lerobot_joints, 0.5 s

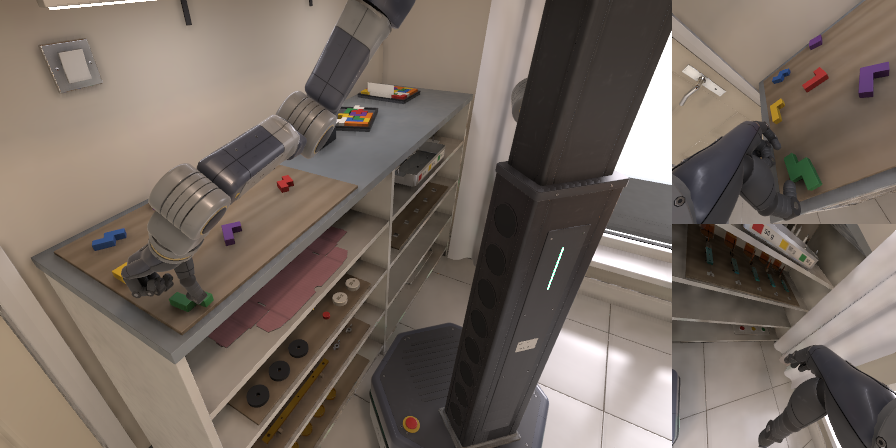R joints -24 17 143 51 25 -59 -136, 220 -330 625, 0 0 -100, 100 1 0, 96, tips 15 -12 123, 21 106 124, 4 106 125, -13 107 122, -28 104 102. L joints 101 40 52 61 7 -91 -93, -104 642 904, 0 0 -100, -62 -78 0, 31, tips 16 -15 108, 16 -79 109, 7 -43 74, -10 -40 66, -21 -39 60. Torso joints 718. Base. Camera -590 474 1327, 81 -16 -56, -22 -97 -4
{"right_j1.pos": -24.1, "right_j2.pos": 17.3, "right_j3.pos": 143.0, "right_j4.pos": 51.0, "right_j5.pos": 25.2, "right_j6.pos": -58.7, "right_j7.pos": -136.1, "right_grip.pos": 100, "right_thumb_x.pos": 15.0, "right_thumb_y.pos": -12.1, "right_thumb_z.pos": 123.1, "right_index_x.pos": 21.1, "right_index_y.pos": 105.7, "right_index_z.pos": 124.2, "right_middle_x.pos": 4.0, "right_middle_y.pos": 106.3, "right_middle_z.pos": 125.3, "right_ring_x.pos": -12.5, "right_ring_y.pos": 106.7, "right_ring_z.pos": 121.6, "right_little_x.pos": -28.1, "right_little_y.pos": 104.4, "right_little_z.pos": 102.2, "left_j1.pos": 100.5, "left_j2.pos": 40.0, "left_j3.pos": 51.5, "left_j4.pos": 61.3, "left_j5.pos": 6.5, "left_j6.pos": -90.6, "left_j7.pos": -92.5, "left_grip.pos": 32, "left_thumb_x.pos": 16.1, "left_thumb_y.pos": -15.4, "left_thumb_z.pos": 107.8, "left_index_x.pos": 16.1, "left_index_y.pos": -79.0, "left_index_z.pos": 108.5, "left_middle_x.pos": 6.6, "left_middle_y.pos": -43.5, "left_middle_z.pos": 73.9, "left_ring_x.pos": -10.0, "left_ring_y.pos": -40.4, "left_ring_z.pos": 66.0, "left_little_x.pos": -21.1, "left_little_y.pos": -39.3, "left_little_z.pos": 59.7, "t1.pos": 717.6, "forward.pos": 0.0, "left.pos": 0.0, "turn_left.pos": 0.0}

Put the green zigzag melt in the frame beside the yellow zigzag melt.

{"right_j1.pos": -24.1, "right_j2.pos": 17.3, "right_j3.pos": 143.0, "right_j4.pos": 51.0, "right_j5.pos": 25.2, "right_j6.pos": -58.7, "right_j7.pos": -136.1, "right_grip.pos": 100, "right_thumb_x.pos": 14.9, "right_thumb_y.pos": -12.0, "right_thumb_z.pos": 123.1, "right_index_x.pos": 21.1, "right_index_y.pos": 105.6, "right_index_z.pos": 124.3, "right_middle_x.pos": 3.9, "right_middle_y.pos": 106.3, "right_middle_z.pos": 125.3, "right_ring_x.pos": -12.6, "right_ring_y.pos": 106.7, "right_ring_z.pos": 121.6, "right_little_x.pos": -28.2, "right_little_y.pos": 104.3, "right_little_z.pos": 102.2, "left_j1.pos": 101.6, "left_j2.pos": 39.3, "left_j3.pos": 51.5, "left_j4.pos": 57.2, "left_j5.pos": 7.0, "left_j6.pos": -86.8, "left_j7.pos": -94.2, "left_grip.pos": 32, "left_thumb_x.pos": 16.0, "left_thumb_y.pos": -15.2, "left_thumb_z.pos": 107.8, "left_index_x.pos": 16.1, "left_index_y.pos": -79.1, "left_index_z.pos": 108.6, "left_middle_x.pos": 6.7, "left_middle_y.pos": -43.5, "left_middle_z.pos": 74.0, "left_ring_x.pos": -10.1, "left_ring_y.pos": -40.5, "left_ring_z.pos": 65.2, "left_little_x.pos": -21.7, "left_little_y.pos": -39.2, "left_little_z.pos": 59.3, "t1.pos": 717.6, "forward.pos": -0.1, "left.pos": 0.0, "turn_left.pos": 0.0}
